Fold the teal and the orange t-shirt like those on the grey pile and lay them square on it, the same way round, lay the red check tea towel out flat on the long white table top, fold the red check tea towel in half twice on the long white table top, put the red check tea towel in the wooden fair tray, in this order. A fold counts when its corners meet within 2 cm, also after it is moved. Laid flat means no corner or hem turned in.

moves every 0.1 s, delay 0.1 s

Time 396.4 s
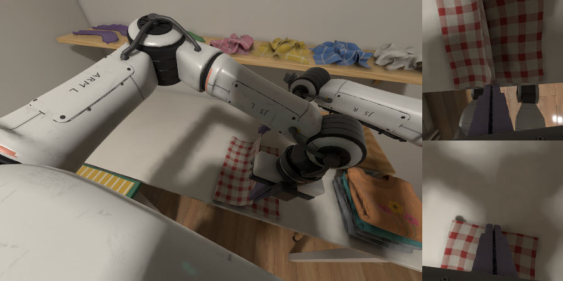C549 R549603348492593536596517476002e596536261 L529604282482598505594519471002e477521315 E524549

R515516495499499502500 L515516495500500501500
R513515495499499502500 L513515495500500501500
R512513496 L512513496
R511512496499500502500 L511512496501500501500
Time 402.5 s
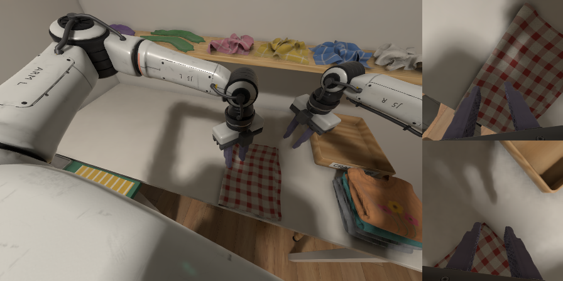C549 R575605337501600510536509407041e599535259 L517603314508600498588494547042e440522324 E524549

R497500500498513504500 L500501527498484500500
R496501501498513504500 L502502526499485500500
R495502501498513504500 L502502525499485500500
R495502501498512503500 L503502525498485499500
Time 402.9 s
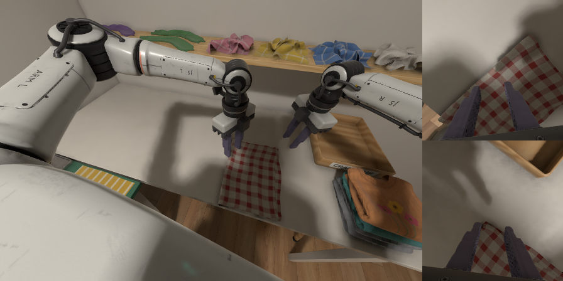C549 R573606337497600507515508401041e598535260 L517603326508600497575496566042e437524324 E524549

R496502501498511503500 L504503524498486499500
R495502502499511503500 L504504523499487499500
R495502502499511503500 L505504522499487499500
R495502502498510503500 L505505522499487499500
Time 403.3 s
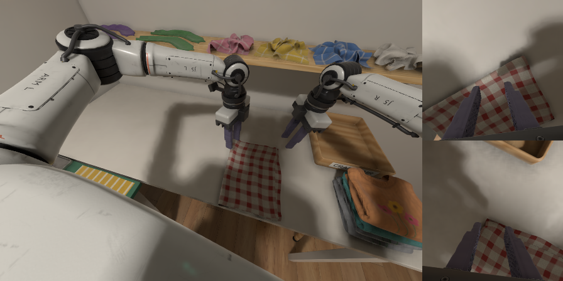C549 R571607337494600506498505400041e596536261 L518605336510599496559497581042e438526325 E524549

R495503502498510503500 L506505521499488499500
R495503501499509503500 L506505519499489500500
R495503501499508503500 L507504517499490500500
R496503502499508503500 L507504516499490499500
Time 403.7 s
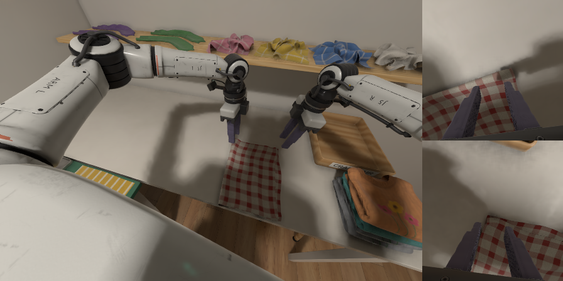C549 R569608338490599504483503401041e594537262 L521607345511599495543499590042e442528325 E524549

R496503502499508502500 L507504515499491499500
R496502501499507502500 L507504513500492499500
R497502501499505501500 L506504510500494500500
R499502501500503501500 L503502506500496500500
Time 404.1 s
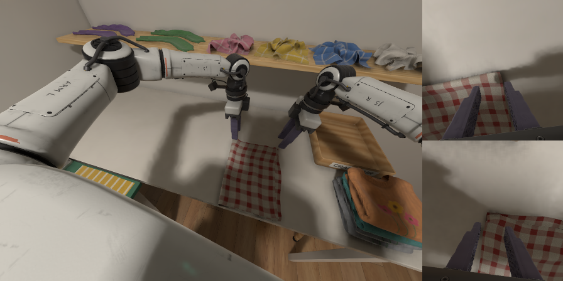C549 R567609339487599504472500404041e593539263 L524609351513599496531500595042e446530325 E524549

L501501502
R500500500500500500500
L500500500
hold
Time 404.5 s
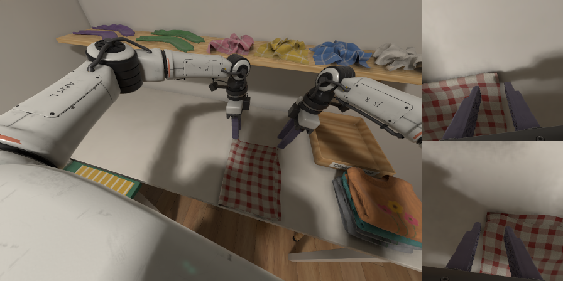C549 R567609339487599504471500404041e593539263 L525609352513599496529500596042e448531325 E524549

hold
R500504501 L501504501499500500500
R499509503499500501500 L502509502498501500500
R498513504499500502500 L503513502498501499500
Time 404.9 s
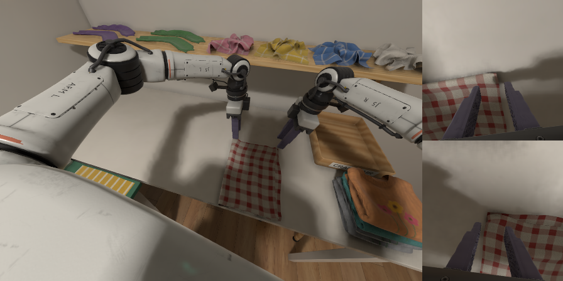C549 R567610339486599504471500404041e593539263 L525610352513599495529501596042e448531325 E524549

R498514505499499502500 L504514503498500499500
R498514504499499502500 L503514503497500499500
R498515503498500502500 L502514502497501499500
R499514502 L501514501498500500500
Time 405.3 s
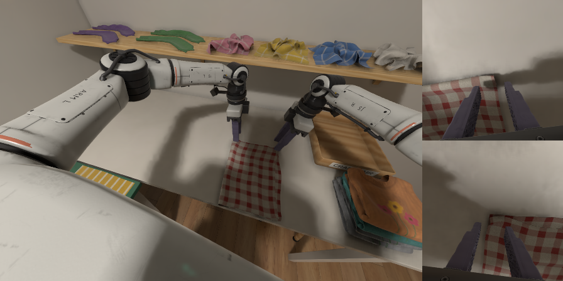C549 R566617341483599501471497404041e589543266 L526616353514599491530505595042e451536325 E524549

R499512501500500501500 L501512500499500500500
R501511500 L500511500
R501510501 L500510500
R500508501 L500508500
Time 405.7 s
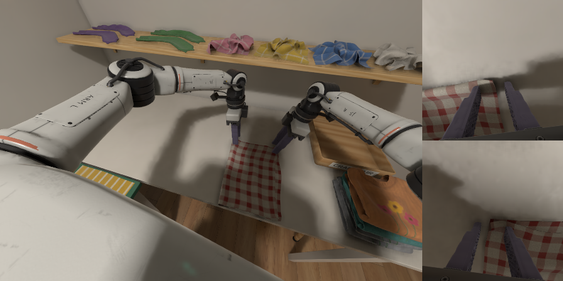C549 R566622341482598501471496404041e586546267 L526622353514598489530506595042e453539324 E524549

R499505500500500500495 L500506500500500500494
R499503499 L500503499
R499503498499500500491 L500502498499500500490
R500502497 L499502498
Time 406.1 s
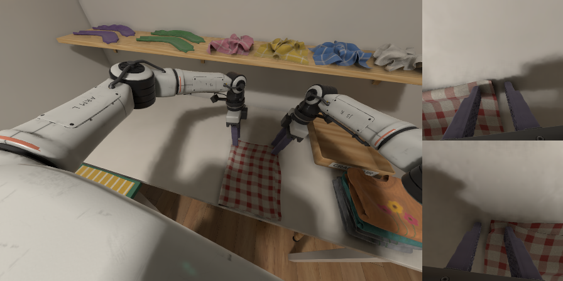C549 R566623342482598501471496404041e585547267 L526623353515598489530506595042e453540324 E524549

R499502497499500500488 L499503497498500500487
R500502498 L499502496498500501500
R499502498499499500496 L499502495498501501495
R499502497 L499502495498501501500
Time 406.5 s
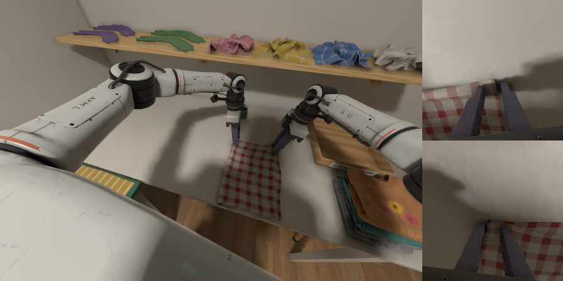C549 R566623340482598500472494404024e586547267 L526623353514598488530507595025e453541324 E524549

R499502497499500501494 L499502496497500501495
L499502495
R500502498498500500495 L499502496498500500493
R500502497498500500500 L498503495e499498501
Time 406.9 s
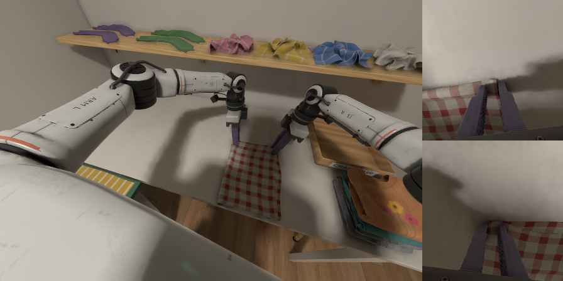C549 R565623340481598498472493404016e586547267 L526623352514598486530509595015e454541324 E524549

R499502497498500501495 L498502497499500500496
R500502497 L498503496
R500503497498500500496 L499503497500500501495
R500503496 L498503496
